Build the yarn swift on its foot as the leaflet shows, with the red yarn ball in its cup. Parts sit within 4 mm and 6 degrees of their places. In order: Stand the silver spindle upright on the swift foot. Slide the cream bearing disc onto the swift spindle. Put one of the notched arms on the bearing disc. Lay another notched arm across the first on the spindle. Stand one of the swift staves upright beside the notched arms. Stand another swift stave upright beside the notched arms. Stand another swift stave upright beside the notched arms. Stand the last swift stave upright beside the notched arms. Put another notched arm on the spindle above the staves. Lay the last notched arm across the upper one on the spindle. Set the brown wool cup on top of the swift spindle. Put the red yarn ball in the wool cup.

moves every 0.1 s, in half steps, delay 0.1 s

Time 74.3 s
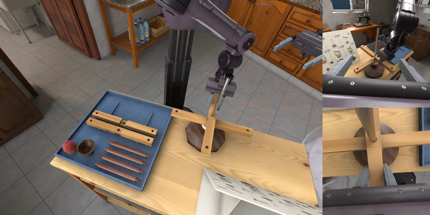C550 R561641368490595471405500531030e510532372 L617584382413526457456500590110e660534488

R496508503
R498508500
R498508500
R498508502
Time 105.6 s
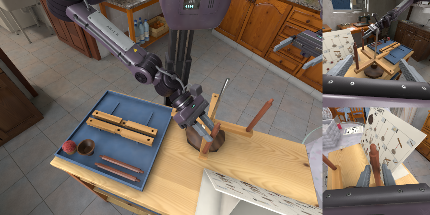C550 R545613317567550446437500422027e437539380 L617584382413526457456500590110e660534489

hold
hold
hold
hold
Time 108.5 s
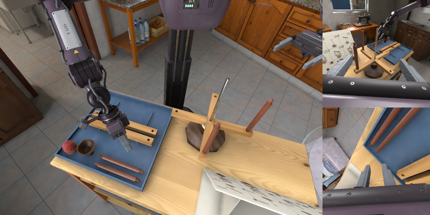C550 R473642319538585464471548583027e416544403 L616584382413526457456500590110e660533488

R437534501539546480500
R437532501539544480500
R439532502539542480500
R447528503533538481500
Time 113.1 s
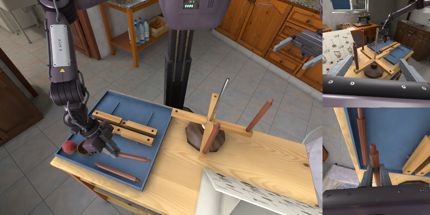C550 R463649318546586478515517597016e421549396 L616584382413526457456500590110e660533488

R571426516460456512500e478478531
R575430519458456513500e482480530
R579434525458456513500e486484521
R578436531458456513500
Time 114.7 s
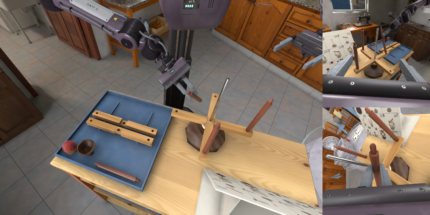C550 R534605355569557456428559463016e415542404 L617584382413526457456500590110e660534488

R576484572458456513500
R575486574458456513500e540508445
R573490577458456513500e551508440
R571492575458456513500e559508439
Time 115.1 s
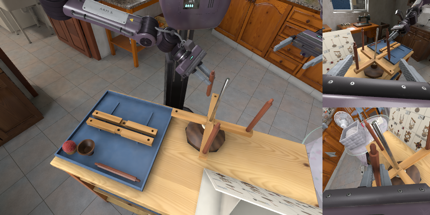C550 R552602371577552464442534426016e422544394 L617584382413526457456500590110e660534488

R566496572462458512500
R555504560469466510500
R540512547477474507500
R523518532484482503500
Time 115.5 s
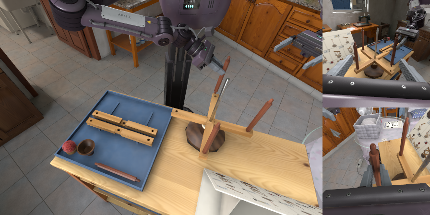C550 R566602385582550473465507407016e436547381 L617584382413526457456500590110e660534488

R510518518490490502500
R502514510
R498510502
hold
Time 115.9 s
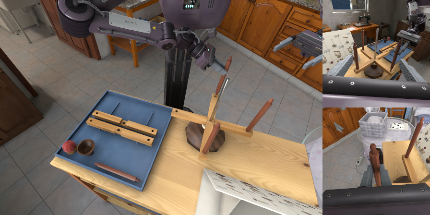C550 R569606388583550475471500404016e441550378 L617584382413526457456500590110e660534488

hold
R496500503
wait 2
R496500503
R498502502
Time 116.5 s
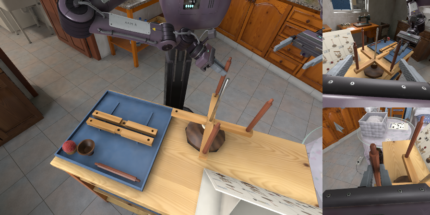C550 R569607388583550475471500404016e441551378 L617584382413526457456500590110e660534488

R498506502
R496508503
R496508501
R498510500
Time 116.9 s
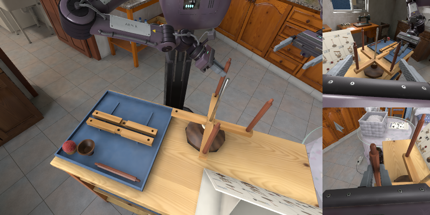C550 R569608388583550475471500404016e441552378 L617584382413526457456500590110e660534488

R498510502
R496510503
R496508503
R498508502
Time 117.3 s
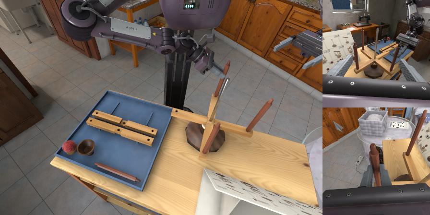C550 R569611388583550475471500404016e441553378 L617584382413526457456500590110e660534488

R498510502
R496510503
R496506503
hold
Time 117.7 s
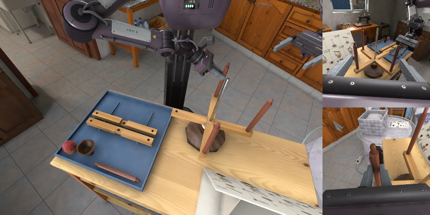C550 R569613388583550475471500404016e441555379 L617584382413526457456500590110e660534488

R498500502
hold
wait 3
R495498503
hold
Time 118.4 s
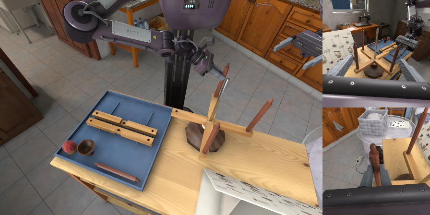C550 R569613388583550475471500404016e442555379 L617584382413526457456500590110e660534488

hold
hold
R496500503500500500511
hold
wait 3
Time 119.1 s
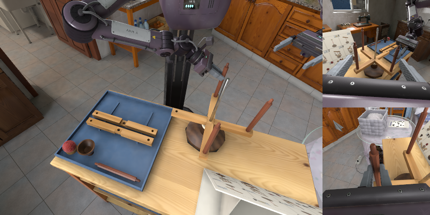C550 R568613389583550475471500404026e441555379 L617584382413526457456500590110e660534488

hold
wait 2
R493498504
R485498505
R474500503502502500500e480488510
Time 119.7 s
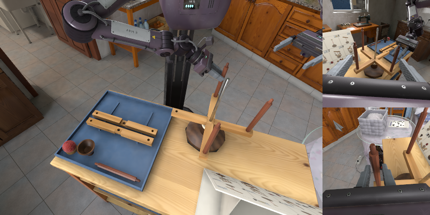C550 R568613389583550475471500404027e441555379 L617584382413526457456500590110e660534488

R465502499506506499500
R454506487511514496500
R446512474519520492500
R441516459527528490500
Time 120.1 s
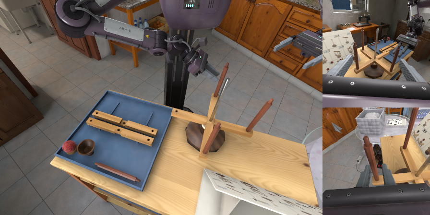C550 R559614387582550472464508407027e430553387 L617584382413526457456500590110e660534488

R436520446534536489500e448500556
R431524441538540488500e451498557
R426526440540544488500
R424526440540544488500
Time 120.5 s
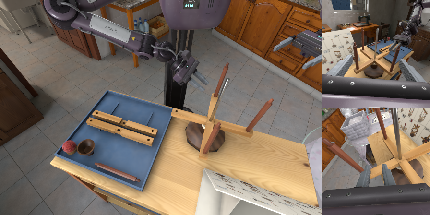C550 R547618376578552465445531422027e422553396 L617584382413526457456500590110e660534488

R423526442540544488500
R422528447540544486500
R420528447540542486500
R420528447540542488500
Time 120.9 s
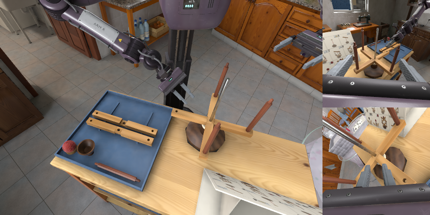C550 R528626361569557456428559464027e413549408 L617584382413526457456500590110e660534488

R420528447540544488500
R420528449542544487500
R420526451542544487500
R420526451540544488500
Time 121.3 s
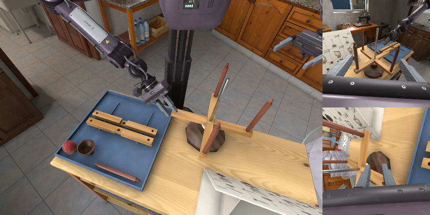C550 R512631351562564454429570504027e411547412 L617584382413526457456500590110e660534488

R420528451540542488500e499488496
R419528453540542488500
R421528453540544488500
R419530455542544487500
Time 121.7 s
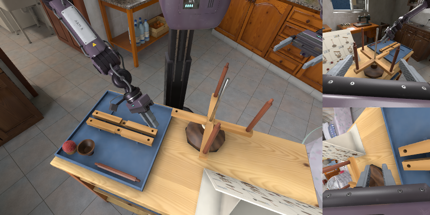C550 R492638338552574458448567552027e411545412 L616584382413526457456500590110e660534488

R421526455540544488500
R419526455540544488500
R422528457540542488500
R422526457540542488500
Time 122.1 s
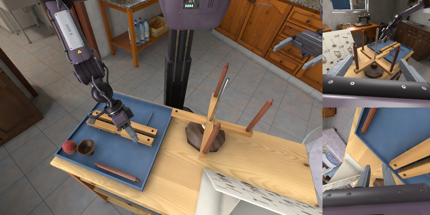C550 R477644329548580464474552581027e413546409 L616584382413526457456500590110e660534488

R422526457540544488500
R424524456540542488500
R426524460538540488500e541516441
R435520464533536491500
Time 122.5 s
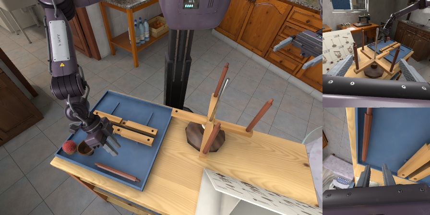C550 R460650318546585476507524597027e418549400 L616584382413526457456500590110e660534488

R447514472525528493500
R464510483518520496500
R478506492512512498500
R491502496
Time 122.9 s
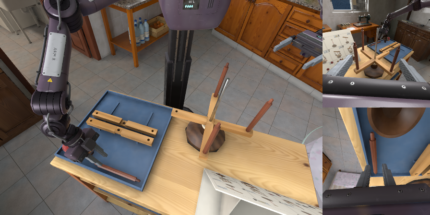C550 R448654312547587483530502595027e427553390 L616584382413526457456500590110e660534489

hold
hold
hold
hold
hold
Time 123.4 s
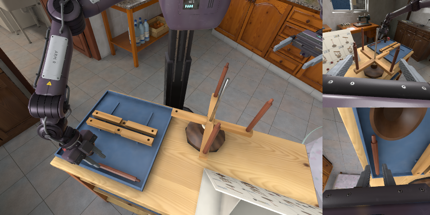C550 R447655311548587484532500595027e429554388 L616584382413526457456500590110e660534489

R500498502500502500500
hold
R501498504
hold
hold
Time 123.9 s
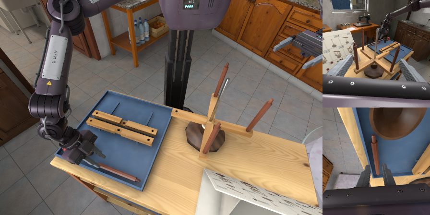C550 R447655311547587484533500595027e428554389 L616584382413526457456500590110e660534489

R510510500500500500495
R518526496
R524542495
R525552495
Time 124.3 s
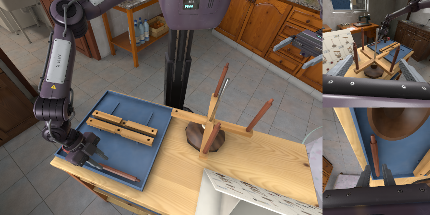C550 R450659310547587484533499595027e430556387 L616584382413526457456500590110e660534489

R516550497
R504536499
R501522504
R499512504
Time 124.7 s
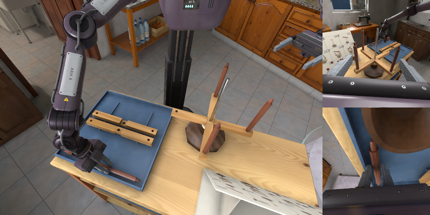C550 R453669309548587484532499595022e437563384 L616584382413526457456500590110e660534489

R498504502
hold
hold
hold
R500498502500500500478
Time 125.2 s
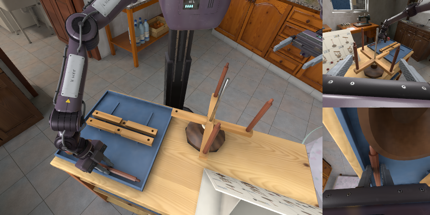C550 R452670309547587484533499595022e438565384 L616584382413526457456500590110e660534489

hold
hold
hold
hold
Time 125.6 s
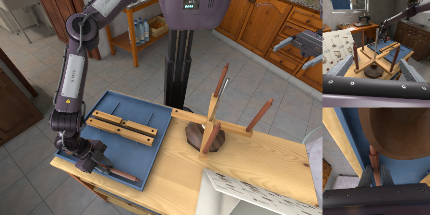C550 R452670309547587484533499595020e439565384 L616584382413526457456500590110e660534489

hold
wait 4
R501490504
R501482504
R499470504498498500500
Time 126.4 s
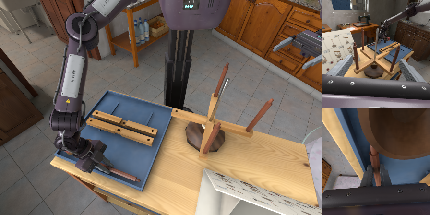C550 R453669309547587484533499595016e438564384 L616584382413526457456500590110e660534489

R501458506496496501500
R506448511490490502500
R511444516484482503500
R519444523475474505500
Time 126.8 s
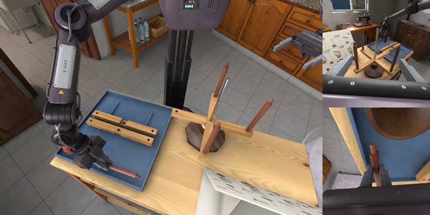C550 R453661310547587483529504596016e431558388 L616584382413526457456500590110e660534489

R526448529467466507500
R532452534463462508500e455464550
R534452536460458506500
R536454537458456507500
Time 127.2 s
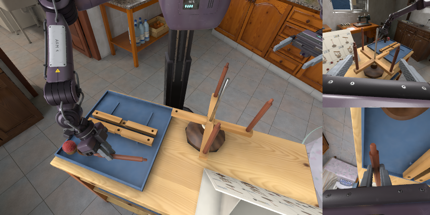C550 R458650316547584474504528596016e419549399 L616584382413526457456500590110e660534489

R536456537457456509500
R538454535457458509500
R538454537459458508500
R539454539459456508500
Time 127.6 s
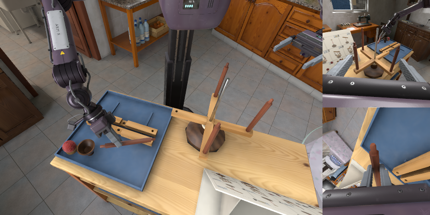C550 R467640324552577464471556578016e412545411 L616584382413526457456500590110e660534488

R539454539458456507500
R538454537457456507500
R541456539457456509500
R541456539459456508500
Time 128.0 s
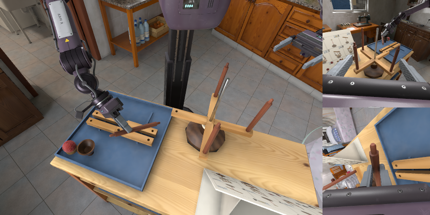C550 R475630332561568459446573542016e408543421 L616584382413526457456500590110e660534488

R541458539459456508500
R543458540457456509500
R545458540457458509500
R545460540459456508500
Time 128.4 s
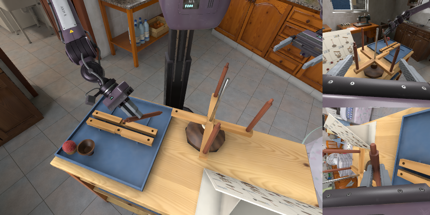C550 R485620340570560460434575497016e406541429 L616584382413526457456500590110e660534488

R545462540459456508500
R545462540459456508500
R547464539457456509500
R549466539457456509500
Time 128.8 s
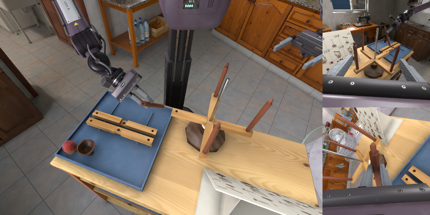C550 R496611350579552468439559447016e406541432 L616584382413526457456500590110e660534488

R551468541458456507500
R553470538459456508500
R552476536459458508500
R554480532459460508500
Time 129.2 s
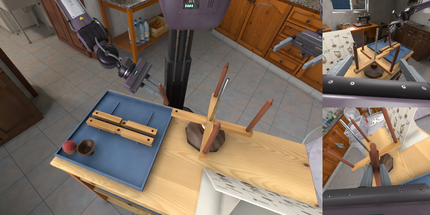C550 R508604358585549479460532414016e406541430 L616584382413526457456500590110e660534488

R551488530463462508500
R542498524469468506500
R532508518476474505500
R521514512486484503500
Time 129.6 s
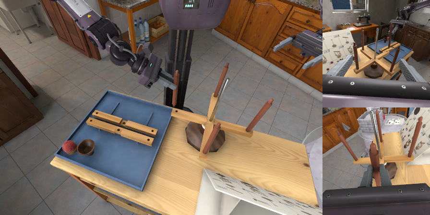C550 R518603364586550489484506401016e408542422 L617584382413526457456500590110e660534488

R509518506492492502500
R501514504
R498510502
hold
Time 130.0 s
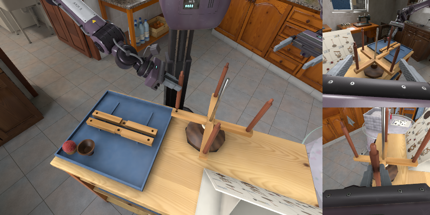C550 R521606365586550492490500400016e408543420 L617584382413526457456500590110e660534488

hold
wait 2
R498500502
R498504502
R498508502
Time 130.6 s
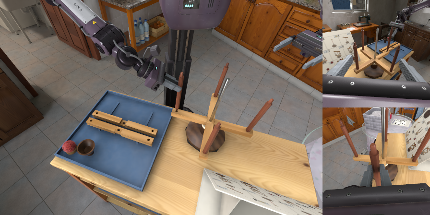C550 R521607365586550492490500400016e408543419 L617584382413526457456500590110e660534488

R498508502
R498508502
R498510502
R498510502e500496492
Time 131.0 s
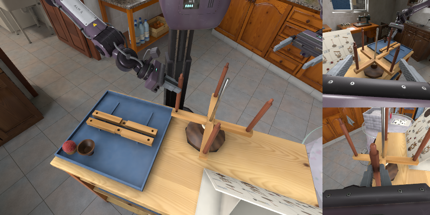C550 R521609365586550492490500400016e409544419 L616584382413526457456500590110e660534488

R498510502
R498510500
R498510502
R498508502
